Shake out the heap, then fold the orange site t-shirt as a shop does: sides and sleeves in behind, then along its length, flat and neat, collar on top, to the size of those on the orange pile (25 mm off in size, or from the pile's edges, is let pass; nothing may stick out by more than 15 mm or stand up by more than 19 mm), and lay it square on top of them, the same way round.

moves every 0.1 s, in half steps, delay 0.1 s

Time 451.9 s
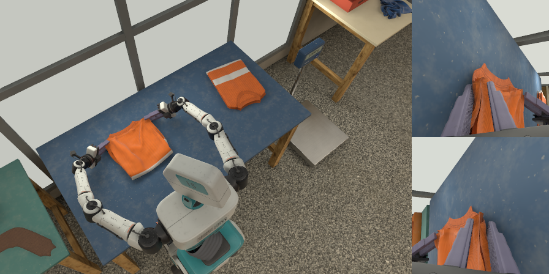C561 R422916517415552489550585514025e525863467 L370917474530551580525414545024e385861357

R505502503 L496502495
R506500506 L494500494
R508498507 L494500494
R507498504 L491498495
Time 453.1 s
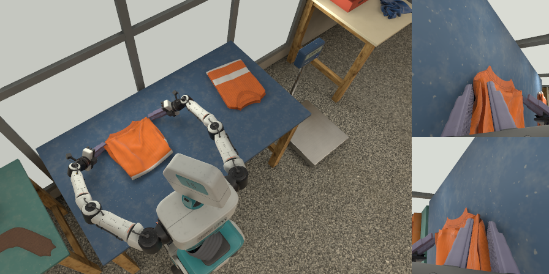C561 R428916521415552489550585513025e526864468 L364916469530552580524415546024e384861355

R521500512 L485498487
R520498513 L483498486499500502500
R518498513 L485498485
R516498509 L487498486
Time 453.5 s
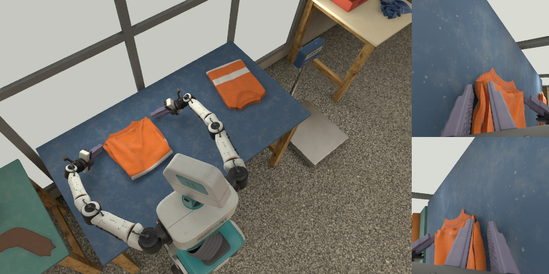C561 R432916524415552489551585514025e526864468 L360916466530552580525415546024e384860354

R512498507501500498500 L491498488498500499500
R509496505502498497500 L494498490497500501503
R505494503509494496500 L498496492499506511500e496480491
R503494499519490495503 L502494492500510521500
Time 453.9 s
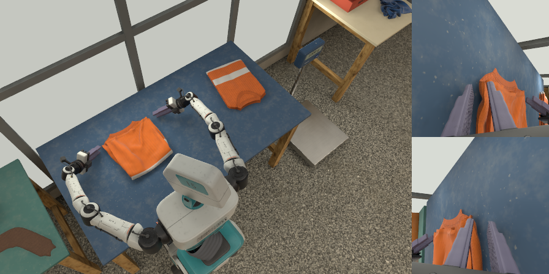C561 R435915525416554489552584516025e527863468 L359915464530554579526416547024e383858353

R505490498526488494500 L501488494499512527500
R505484496529486493505e535464515 L502484492499514530500
R506482494527486492500e531460510 L504482493499514530500
R504478493526488494503 L504480493499514527504
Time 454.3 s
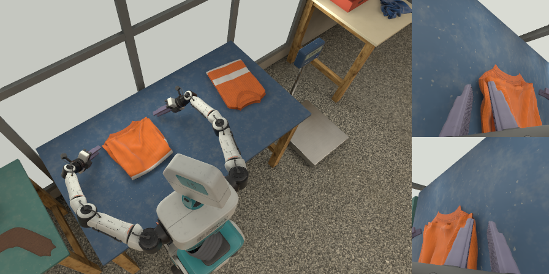C561 R435913524420560492553576537030e534855471 L359913462525559576547424544027e381852349

R504478493526486494500 L505476496499514527500
R506476494527486492500 L505474496499514527500
R507476492527486492500 L503478495498514529500
R505478491527486492503 L505478496499512530503
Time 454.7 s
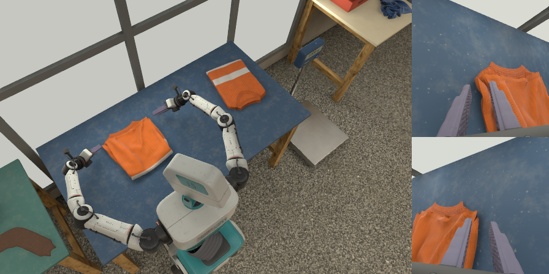C561 R437908523424565497552564557031e541848472 L360908461520565573567436538031e380845346

R506480494527488492500 L504480497500512528500
R504482493525488493500 L503482499500512525500
R503486495522490494500 L504488500496510523500
R503492495518496492500 L503492502495506520500
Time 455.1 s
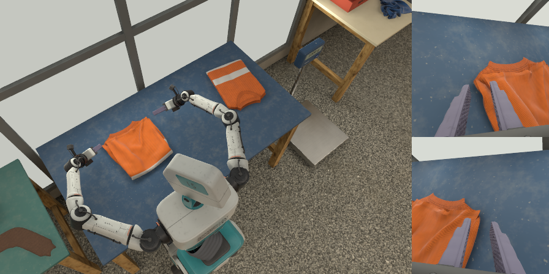C561 R438904521428569504549548573034e544842472 L361903460513568572582452532034e380839344

R501494494513502489500 L504492505494498515500
R498494495510506490503 L505494503491492511503
R494494494509508489500 L507496504491490511500
R494496494508510491504 L508496507491492511500
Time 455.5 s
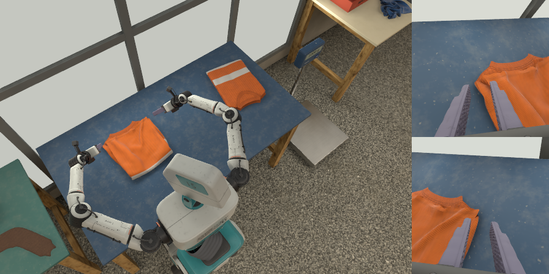C561 R438902520433573512554536576034e543834471 L362902461503573568586463536034e382831347

R491496492508510491500 L509496508492492509500e514470519
R490496490508508491500 L511496509492490509500e515474518
R489496491508508491500e476472489 L512496507492492509500e518472521
R489496491508508491500e475478491 L511496509492492509500e519474524
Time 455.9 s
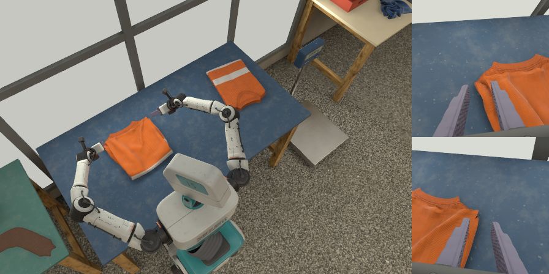C561 R436901518440577521561528574038e539827469 L364901463493577564586472543037e386825351

R487498490506508490500e472480489 L510496510493492508500
R487498490505508491500e470482488 L511498509493492508500
R486498492507508492500e473484487 L511498509493494508500e521482523
R486498492507506492500 L513498510493494508500e518488521
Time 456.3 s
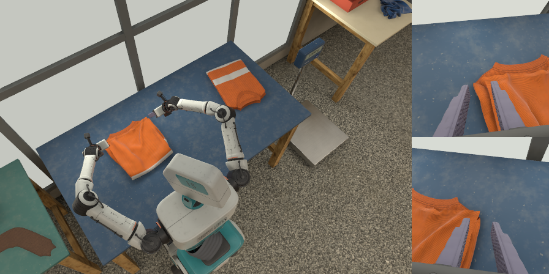C561 R433901516447580528567520571038e532823466 L367901465485579559585480549037e390820356

R487500490506506494500 L511500509494494506500e516490520
R490500494506506494503e480492491 L511500509494494506503e516492520
R490498494506504494500e482500495 L509500509496494507500e514494519
R490500494503504495500e484500496 L507500508497496505500e512496516
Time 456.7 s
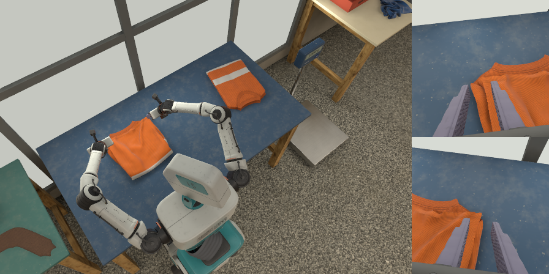C561 R430900515452581534571513569038e527821464 L369900467478581555583486554037e394818361

Le507498508
L502500501499498502500
hold
L500498500500500500500
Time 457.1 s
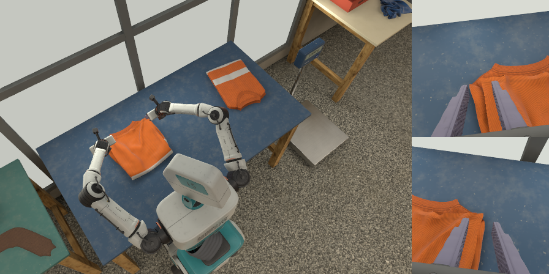C561 R429900514454581535573511568041e526821464 L370900467475581553582489556040e395817363

hold
hold
hold
hold
hold
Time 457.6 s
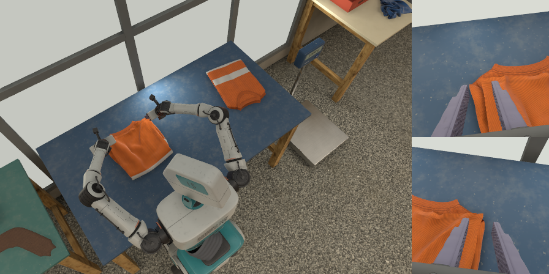C561 R429900514454581535572511568041e526821464 L370900467475581553582489555040e395817362

R499500497
hold
R499500497
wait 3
R495508502501502498500 L502508505499500502500e499510506
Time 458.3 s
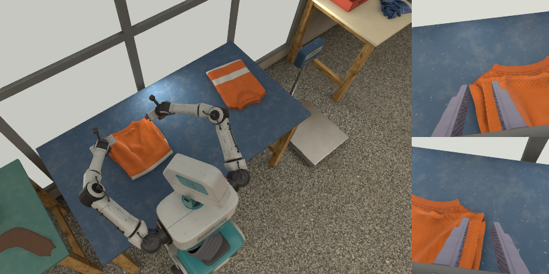C561 R429900514454581535573511568041e526821464 L370900467475581553582489555040e395817362

R488516505504504497500e480514498 L502518513496498503500e500520516
R483524506505504496500e475526500 L500526516496496503500e502524524
R481528505503504495500e472532500 L499526518497496505500e503528523
R480528507506506494500e469536499 L499528518496496507500e504534525
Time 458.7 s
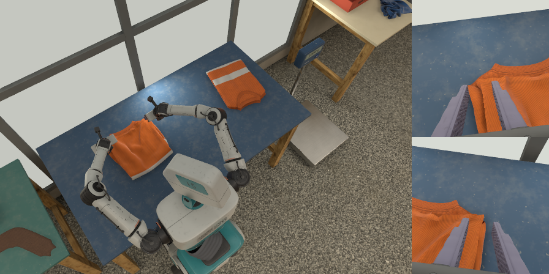C561 R426904515457582538574508566041e521826464 L370904470473582551582492557040e395823367

R477528508506506494500e468538496 L501530519494496506500e508536527
R477528508505504496500e469538494 L501528519495496504500e508536527
R480526507505504496500e470536492 L502526517497496505500e508534527
R484524507505506496500e471530491 L501524514497496505500e509530521
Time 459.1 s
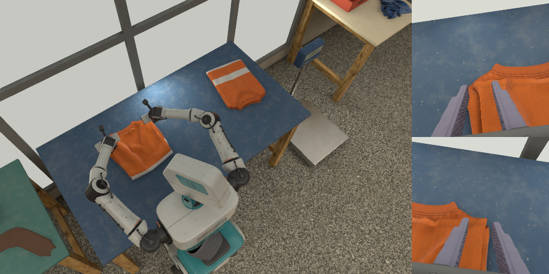C561 R421910516462582543577503564041e514834463 L370910474468582547580497560040e397830372

R486518504504504497500 L500520512498496503500e509526521
R492510502 L499510506e505514512
Le501502503
L502498501
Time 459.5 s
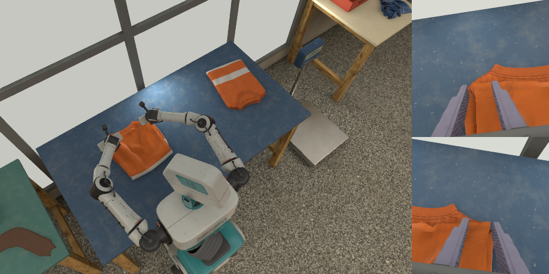C561 R419914517465582545579500562041e511837461 L370914476465582545579500562040e398834375

hold
hold
hold
R500502500 L500502500
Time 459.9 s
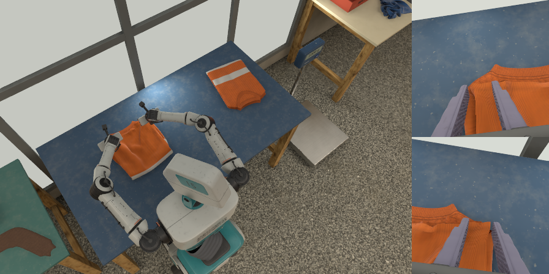C561 R419914517464582545579500562041e511837461 L370914476465582545579499562040e398834375

R500504500 L500504500e497508501
R500508500 L500508500e494516499
R500508500 L498508499e495514502
R500508500 L498508499e496512500
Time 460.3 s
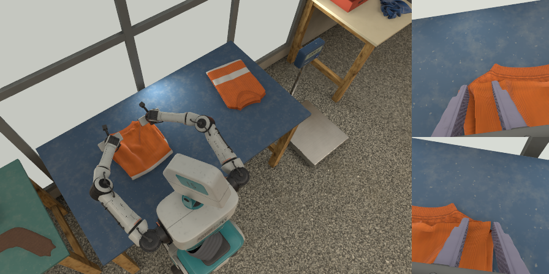C561 R419915517464582545579500562041e510838461 L370915476465582545579499562040e397836374

R500508500 L499506502
R500508500 L500510500
R500508500 L500508500
R500508500 L500508500
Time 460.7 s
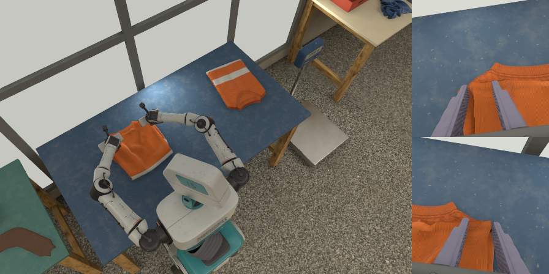C561 R419917517464582545579500562041e510839461 L370917476465582545579499562040e397837374

R500508500 L500508500
R500508500 L500508500
R500508500 L500508500
R500508500 L498508499
